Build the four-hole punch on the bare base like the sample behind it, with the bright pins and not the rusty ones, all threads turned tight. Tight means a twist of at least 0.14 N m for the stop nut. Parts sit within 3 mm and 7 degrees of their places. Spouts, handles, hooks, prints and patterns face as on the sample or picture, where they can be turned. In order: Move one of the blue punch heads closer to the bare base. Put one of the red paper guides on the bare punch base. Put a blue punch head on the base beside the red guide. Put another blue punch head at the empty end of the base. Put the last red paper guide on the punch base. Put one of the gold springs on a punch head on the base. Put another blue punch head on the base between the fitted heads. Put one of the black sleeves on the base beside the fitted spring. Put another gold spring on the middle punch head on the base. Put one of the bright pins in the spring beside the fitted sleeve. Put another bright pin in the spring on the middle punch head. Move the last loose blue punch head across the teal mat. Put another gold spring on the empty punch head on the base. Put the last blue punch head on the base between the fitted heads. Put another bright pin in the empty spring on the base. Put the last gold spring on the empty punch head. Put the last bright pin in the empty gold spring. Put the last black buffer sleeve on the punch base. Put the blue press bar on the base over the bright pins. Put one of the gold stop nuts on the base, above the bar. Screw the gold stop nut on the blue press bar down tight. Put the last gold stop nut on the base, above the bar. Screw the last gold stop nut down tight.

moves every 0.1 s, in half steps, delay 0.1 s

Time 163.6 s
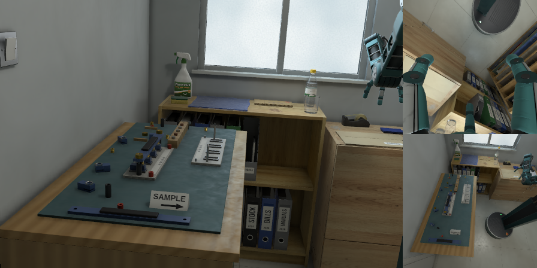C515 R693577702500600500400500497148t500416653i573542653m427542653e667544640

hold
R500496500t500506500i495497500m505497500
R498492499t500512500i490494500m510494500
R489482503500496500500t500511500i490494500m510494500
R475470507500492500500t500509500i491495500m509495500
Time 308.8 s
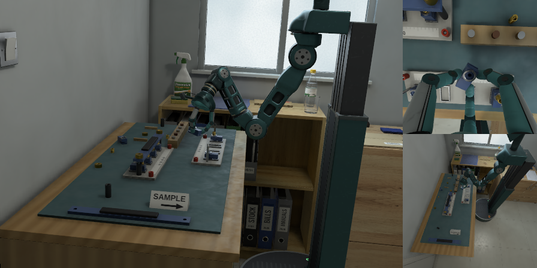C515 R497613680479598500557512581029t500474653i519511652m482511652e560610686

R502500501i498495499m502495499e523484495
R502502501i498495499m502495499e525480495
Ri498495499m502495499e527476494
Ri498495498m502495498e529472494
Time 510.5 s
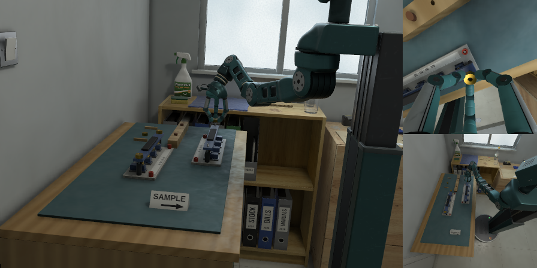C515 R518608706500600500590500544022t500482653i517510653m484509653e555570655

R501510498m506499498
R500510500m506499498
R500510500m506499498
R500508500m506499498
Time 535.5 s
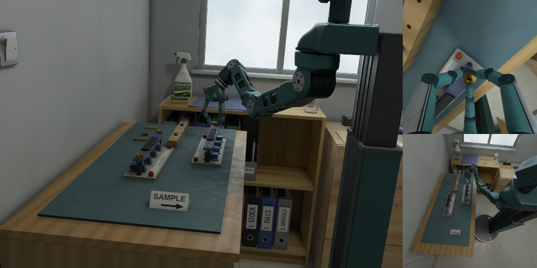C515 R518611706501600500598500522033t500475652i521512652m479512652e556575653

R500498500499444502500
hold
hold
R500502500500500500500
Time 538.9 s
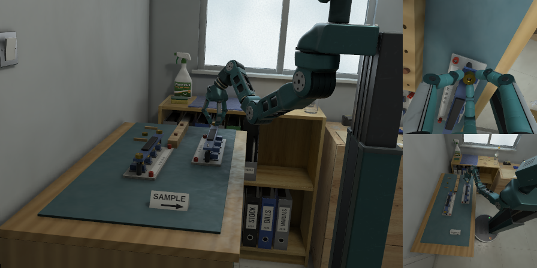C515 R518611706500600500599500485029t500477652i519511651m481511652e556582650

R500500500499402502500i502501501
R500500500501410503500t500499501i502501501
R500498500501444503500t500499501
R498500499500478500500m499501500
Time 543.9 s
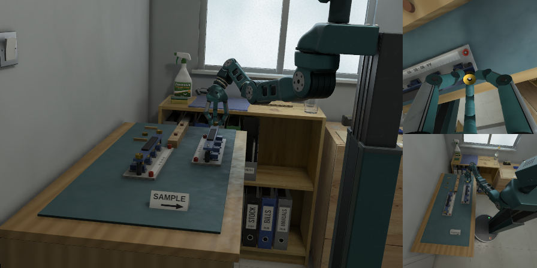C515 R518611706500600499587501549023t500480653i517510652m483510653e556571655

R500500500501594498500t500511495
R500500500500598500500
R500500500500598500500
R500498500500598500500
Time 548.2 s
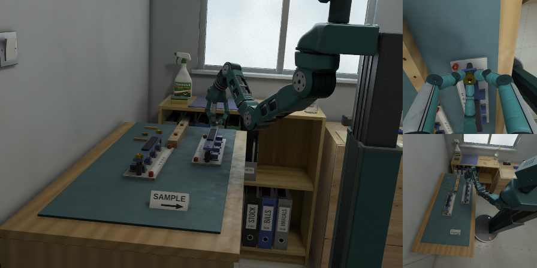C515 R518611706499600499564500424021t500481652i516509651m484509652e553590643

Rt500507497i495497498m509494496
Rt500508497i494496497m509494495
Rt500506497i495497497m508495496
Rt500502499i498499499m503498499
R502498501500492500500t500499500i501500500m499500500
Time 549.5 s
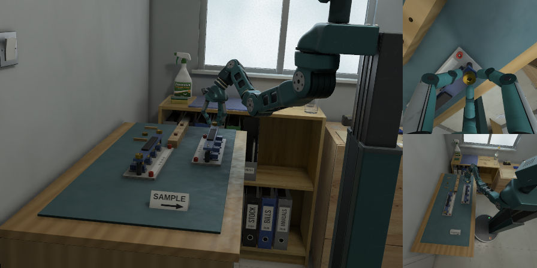C515 R518611706500600500598500522035t500474653i522512652m478513652e556579652

R500498500499444502500
R500500500499478502500
R500500500500496500500
hold
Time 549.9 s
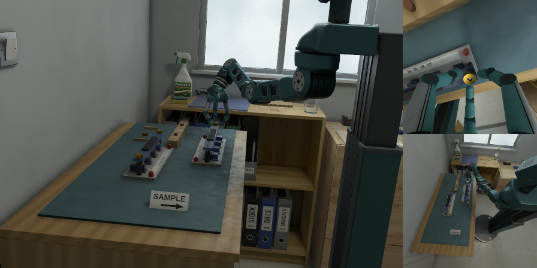C515 R518611706499600499584501554035t500474653i522513652m477513653e555567656

Rt500504500i498499500m503498500
R500502500t500506500i496498500m505497500
R500504500t500506500i496498500
Rt500506500i496497500m505497500
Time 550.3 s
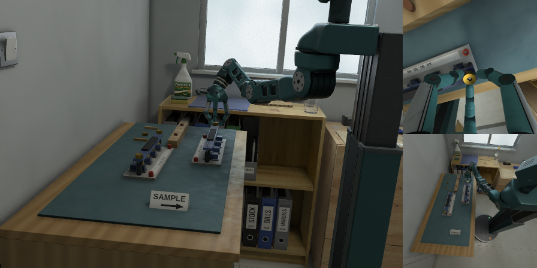C515 R518611706499600499584501554027t500479653i519511652m481511653e555568656

Rt500501500i496497500m504498500
Rt500503499i498499499m503498499
R502500501500508500500t500507497i494496497m507496496
R502500501500540500500t500511495i489494494m511493493
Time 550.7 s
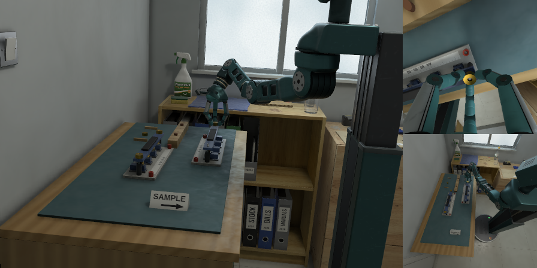C515 R518611706499600499585501553023t500480653i517510653m483510653e555568656

R502500501501576498500
R500500500501594498500
R500500500500598500500
R502498501500598500500i490494495
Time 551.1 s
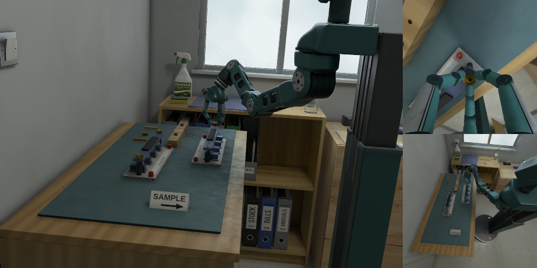C515 R518611706500600499600500492021t500481653i516509652m484509652e556583650

R502498501500598500500
R500500500501598498500
R500498500501592498500
R500498500500558500500
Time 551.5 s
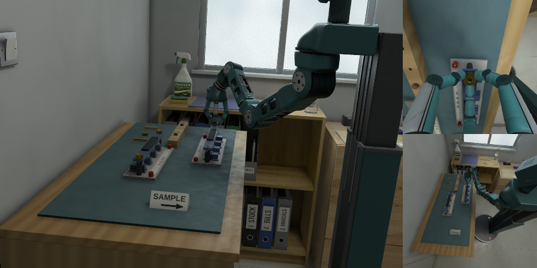C515 R518611706500600499570500429021t500481652i516509652m483510652e553590644

Rt500508496i493495496m509494495
Rt500507497i495496497m508495496
Rm508495496
Rt500505498i496497498m506496497
Rt500502499i498499499m502499499
R501496498500494500500t500499500i500500499m499500500
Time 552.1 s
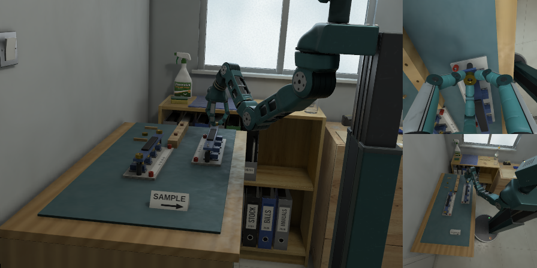C515 R518611706499600499564500423022t500481652i517510652m483510652e553590643

R501496498500460500500t500499500i501500500
R502498501500424500500t500498500i501501500m499501500
R502500501500406500500t500498500i502501500m498501500
R500500500499404502500t500496500i503502500m496502500
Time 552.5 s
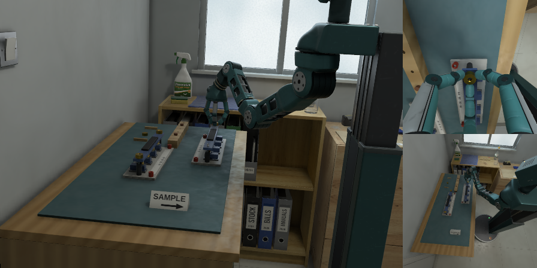C515 R518611706500600499587500451026t500479653i518510652m482511652e555587647

R500500500499402502500m497501500
R500500500499402502500t500497500m498501500
R500500500499402502500i502501501
R500498500501410503500
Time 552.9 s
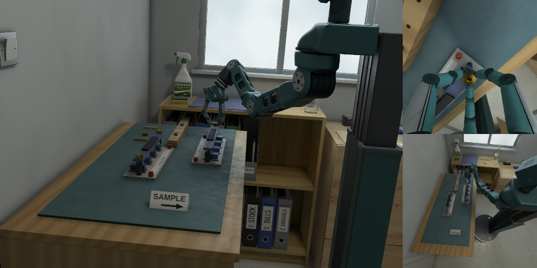C515 R518611706500600499598500521033t500475653i521512652m479512652e556575653

R500498500501442503500
R498500499500478500500m499500500
hold
R500500500
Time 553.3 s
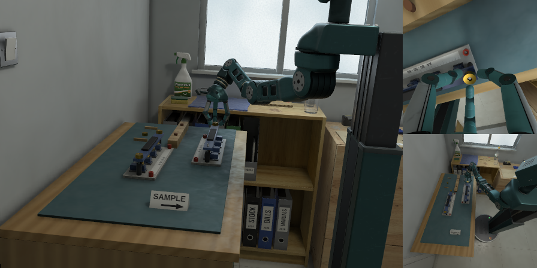C515 R518611706499600499584501554034t500475653i522513653m478513652e555568656

Rt500503500i497499500m502499500
Rt500505500i496497500m504498500
R500502500t500505500i495497500
R500502500t500505500i495497500m504498500
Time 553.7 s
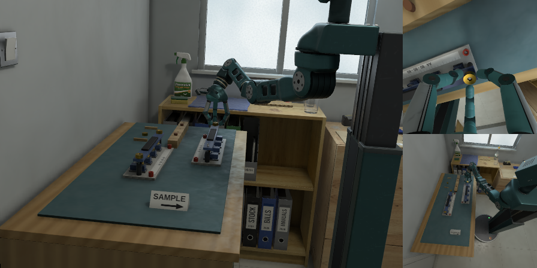C515 R518611706500600499584501553028t500478653i519511653m480511652e555568656

Rt500504500m504498500
Rt500501500i499499500m501500500
R500500500500506500500t500504498i495497497m504498498
R502500501500540500500t500507496i490494495m508495496
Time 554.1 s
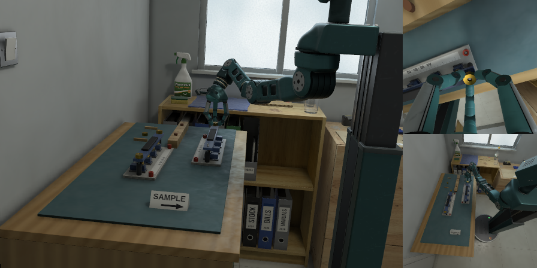C515 R518611706500600499585501553023t500480653i517510653m482510653e555568655

R502502501501578498500
R501500498501596498500i492495496
R501500498500598500500t500508497i491495496m508495496
R501500498500596500500t500509496i490494494m509495495
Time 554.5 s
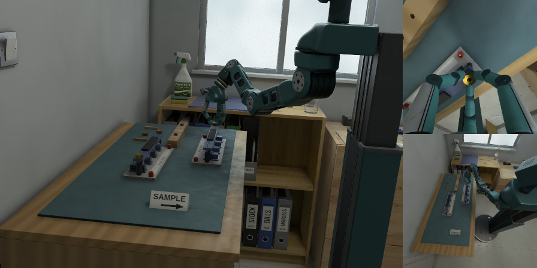C515 R518611706500600500600500500021t500481652i516509652m484509652e556583650

R501500498500596500500t500510496i489493494m510494495
R500500500500598500500
R500498500500592500500
R500498500500558500500
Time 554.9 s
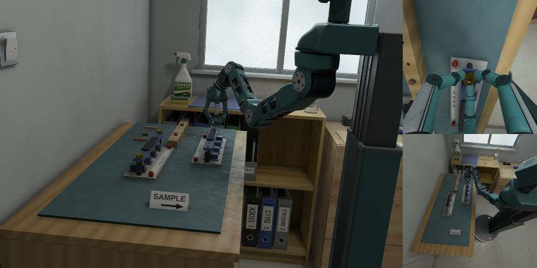C515 R518611706499600499575500434020t500482652i515509652m484509652e553590644

Rt500508497i491494496m508495496
Rt500506497i493495496m506496496
R500498500501500498500
hold
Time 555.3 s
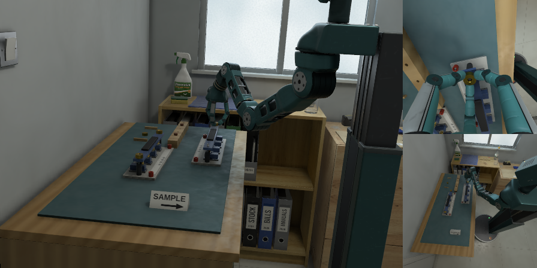C515 R518611706499600499563500423021t500481652i516509652m483510652e553590643

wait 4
R501496498
hold
hold
Rt500505498i494496497m505497498
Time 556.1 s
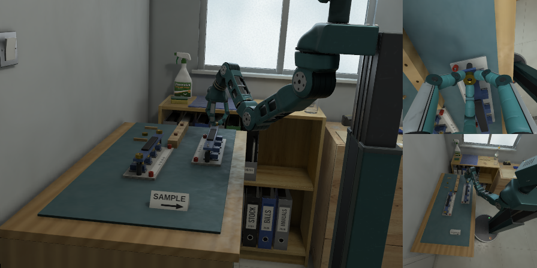C515 R518611706500600500563500423021t500481652i516509652m483510651e553590643

R501494498500494500500t500502499i498499499m502499499
R501494498500460500500t500499500i501500500m499500500
R500496500500424500500t500499500i501501500m499501500
R500498500499406502500t500498500i501501500m498501500
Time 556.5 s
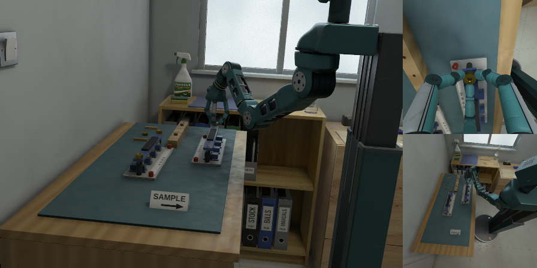C515 R518611706500600500583500444025t500479652i517510653m482510651e554588645

R500500500499402502500t500498500i502501500m498501500
R500502500499402502500t500497500i503502500m497502500
R500500500500404500500t500497500i504502500m498501500
R500500500500402500500t500497500m498501501
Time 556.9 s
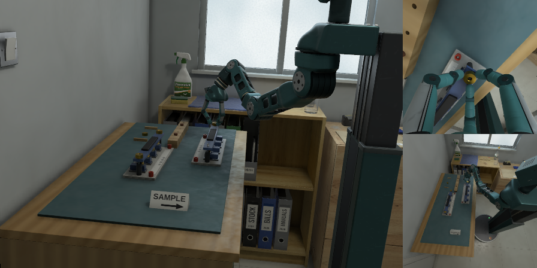C515 R518611706500600500599500512031t500476652i520512652m480512651e556579652

R500498500499408502500
R500498500499444502500m499501501
R500500500499480502500
hold
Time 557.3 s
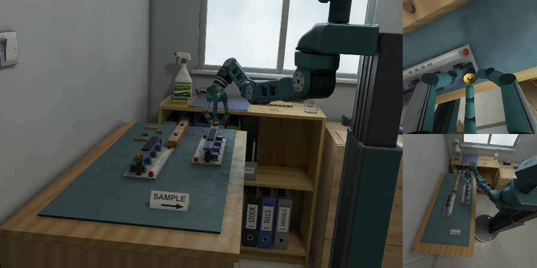C515 R518611706500600499585501553034t500475652i522513652m478513652e555568655

hold
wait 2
R500502500
hold
R500502500
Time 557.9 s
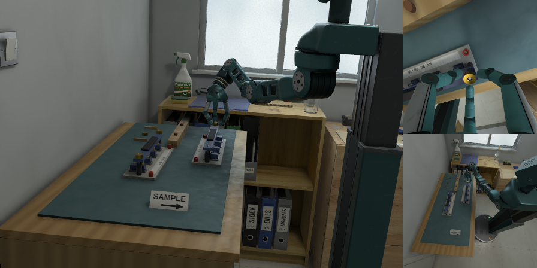C515 R518611706499600499585501553034t500475652i522513652m478513653e555568656

hold
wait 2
R500500500t500505500i496498500m504497500
R500502500
Rt500505500i496497500m505497500
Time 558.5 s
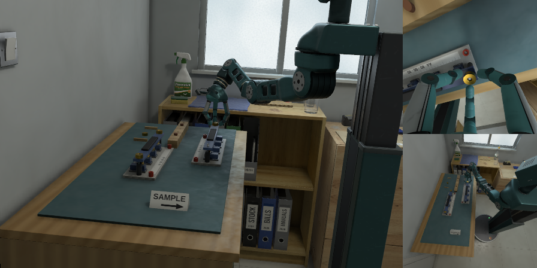C515 R518611706499600499585501553030t500477652i520512653m480512653e555567656

Rt500505500i495497500m505497500
Rt500502500i497498499m503498499
R500500500500506500500t500505498i494496497m507496497
R500500500501540498500t500506497i492495496m509495495
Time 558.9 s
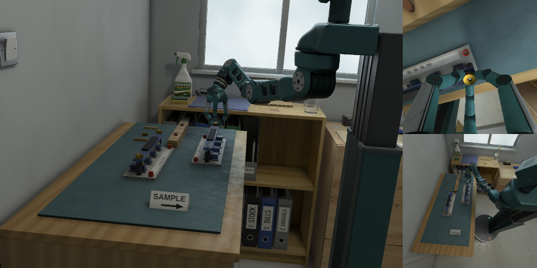C515 R518611706499600499585501553023t500480653i517510653m483510653e555568655

R500500500501576498500i493496496
R500500500500594500500t500506497
R500500500500598500500i493496496
R500498500500598500500t500507497i492495496m509494495
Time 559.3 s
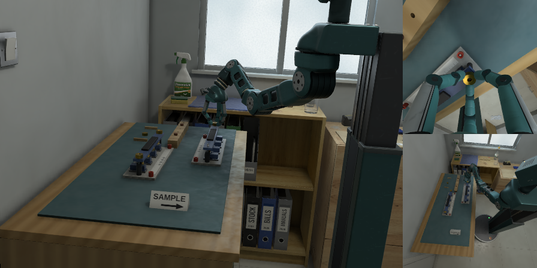C515 R518611706500600499600500510021t500481652i516509652m484509652e556579651

R500498500500598500500t500508496i491495495m511494494
R500498500501598498500i490494495m511493494
R500498500501592498500t500508496
R500498500500558500500
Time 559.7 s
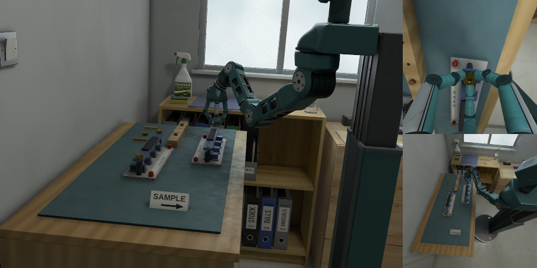C515 R518611706500600499576499435021t500481652i516509652m484509652e553590644

hold
hold
hold
R500496500t500504498i495497497m506496497
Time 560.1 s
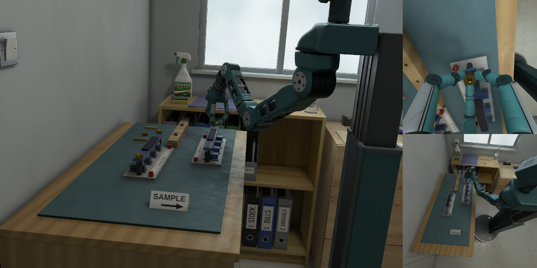C515 R518611706499600499563500423021t500481651i516509652m484509652e553590643

R500496500500494500500t500501500i499500500m501500500
R500496500500460500500t500499500i501500500m499500500
R500498500500422500500t500498500i501501500m499501500
R501500498500404500500t500498500i502501500m498501500
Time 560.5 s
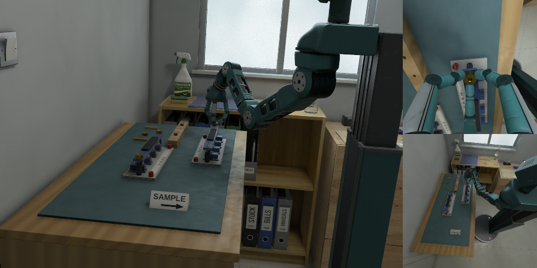C515 R518611706500600499583499444024t500480652i518510652m482510653e554588646

R502500501499402502500t500497500i502501500m498501500
R500500500499402502500t500497500i503501500m497502500
R500500500501402503500i503502500m497502500
R500500500501400503500t500498500
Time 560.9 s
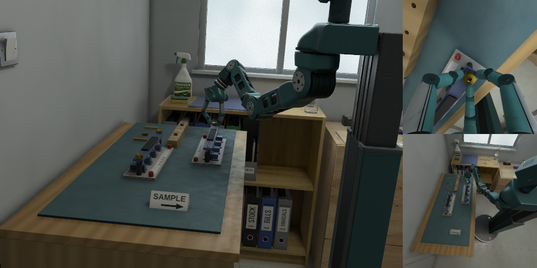C515 R518611706500600499599500514031t500476652i520512652m479512653e556579652

R500500500500408500500
R500498500500442500500
Rt500499501
hold
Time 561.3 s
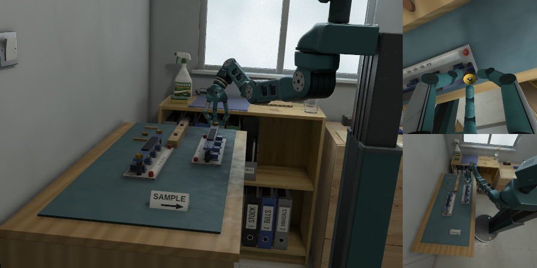C515 R518611706500600499584500555034t500475652i522512652m478513653e555567656

Ri501500500
Rt500503500i498499500m503498500
R500502500t500506500i496498501m505497500
Rt500506500
R500502500t500506500i496497500m505497500
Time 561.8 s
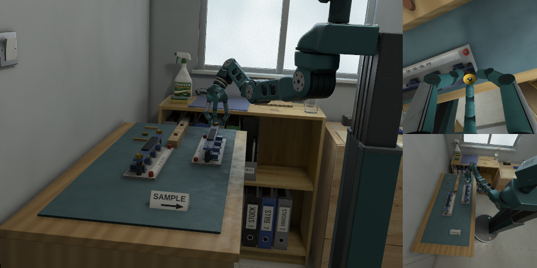C515 R518611706500600499584500555026t500479653i519511653m482510653e555567656

Rt500502499i498499499m502499499
Rt500504498i494497497m506497497
R500500500500506500500t500507496i491495495m509495495
R500500500500540500500
R500500500500578500500
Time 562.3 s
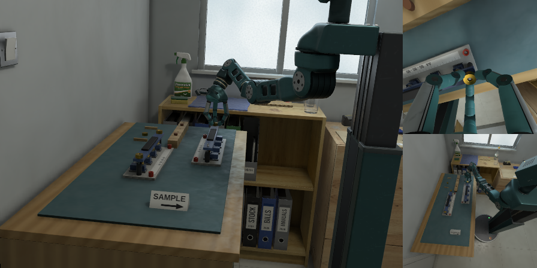C515 R518611706500600499586500550022t500481652i517510652m484509652e555571655

R500500500500596500500i493496497
R500500500500598500500
R500500500500598500500t500508497i492495496m510494495
R500500500500598500500t500509496i490494495m511493494
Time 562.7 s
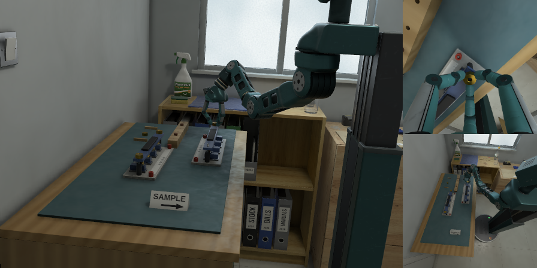C515 R518611706500600499599500483022t500481652i517510652m484509652e556585648

R500498500501600498500
R500498500501592498500
R500498500500558500500m511493494
R500498500500522500500t500507497i492495496m510494495
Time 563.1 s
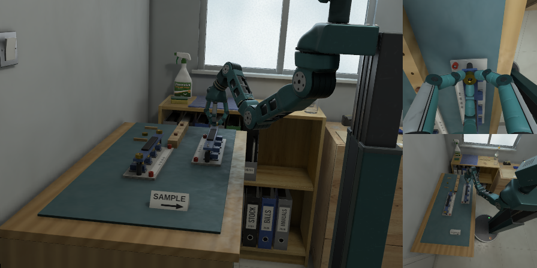C515 R518611706500600499566500425021t500481652i517510652m484509652e553590643

Rt500506498i494496497m507495496
Rm508495496
Rt500504498i495497498m506496497
Rt500502499i498499499m502499499
R502498501500492500500t500499500i501500500m499500500
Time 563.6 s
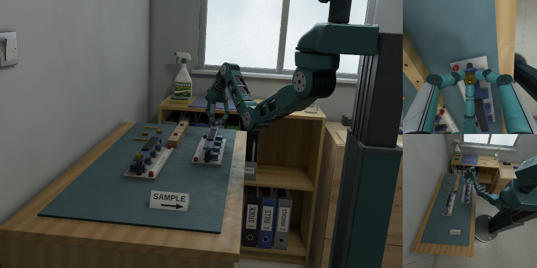C515 R518611706500600499563500422022t500481652i517510652m483510652e553590643

R502498501500460500500t500499500
R502498501500424500500t500498500i501501500m499501500
R500498500500404500500t500498500i502501500m498501500
R502500501499400502500t500496500i503502500m497502500
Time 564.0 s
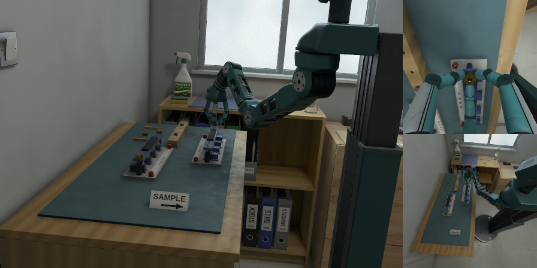C515 R518611706500600500587500451026t500479652i518510652m482511652e555587647

R500500500499402502500t500497500
R500500500499402502500i502501500m498501500
R500500500500402500500t500499500i502501500m498501500
R500500500499408502500t500499500
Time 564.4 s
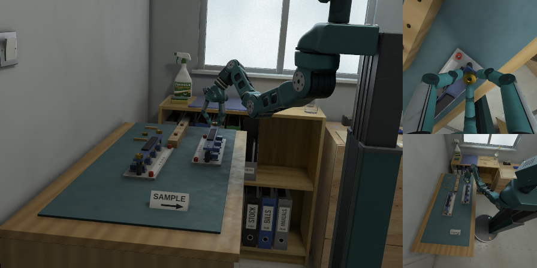C515 R518611706500600499597500523032t500475652i521512652m479512652e556574653

R498498499499442502500
R500498500499478502500
hold
hold
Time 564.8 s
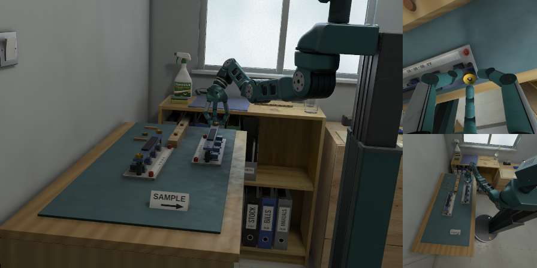C515 R518611706499600499583501555035t500475652i522513652m478513652e555567656

R500502500t500502500i498499500m502499500
Rt500505500i496498500m504498500
hold
Rt500505500i496498500m504498500
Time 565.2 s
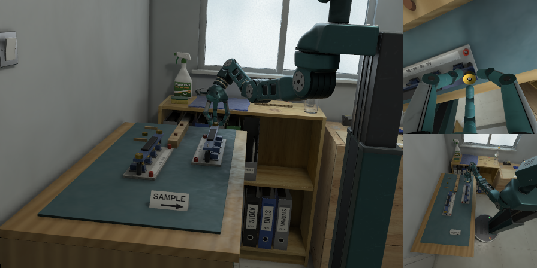C515 R518611706499600499584501555029t500478652i520511652m480512652e555567656

Rt500505500i496498500m504497500
R500502500501506498500t500499500i496498500m504498500
R500502500501540498500t500503498i497498498m503498498
R500502500500578500500t500507496i493496496m508496495
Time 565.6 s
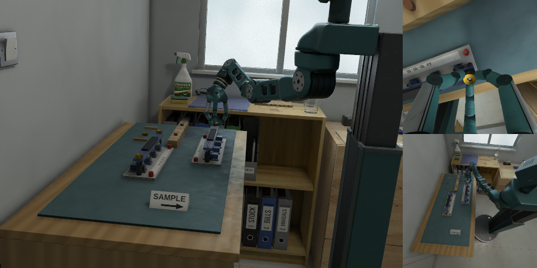C515 R518611706500600499586500551023t500479653i517510653m483510653e555570655

R500500500500596500500t500511495i490494494m511493493
R501498498500598500500t500510496
R501498498500600500500m510494495
R500498500500600500500m510494495
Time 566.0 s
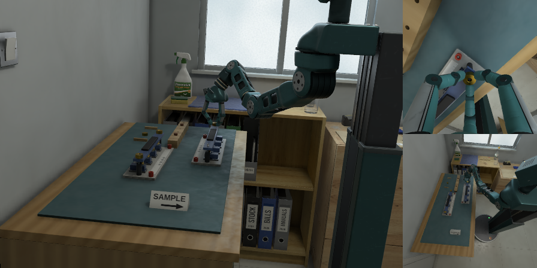C515 R518612706500600499599500484021t500481652i516509651m484509651e556585648

R500498500501600498500
R500498500501592498500
R500498500500558500500
hold
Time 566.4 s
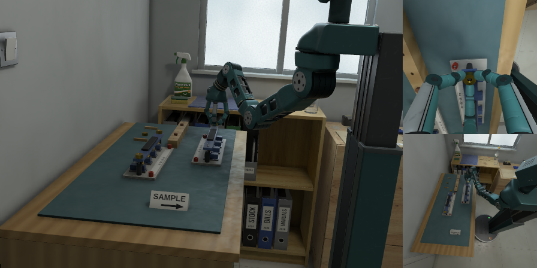C515 R518612706499600499566500425021t500481652i516509651m484509652e553590644

hold
R500498500501500498500
hold
hold
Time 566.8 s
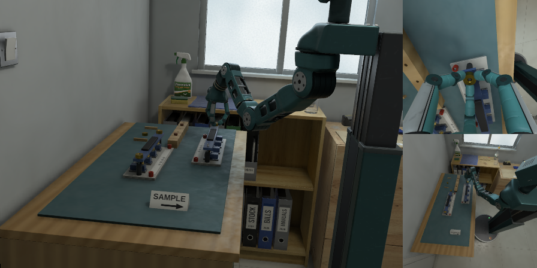C515 R518612706500600499563500422021t500481652i516509651m484509652e553590643

hold
hold
R500496500
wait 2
R500494500t500506497i493496497m508495496
R500494500500494500500t500502499i498498499m503498499
R500494500500460500500t500499500i501500500m499500500
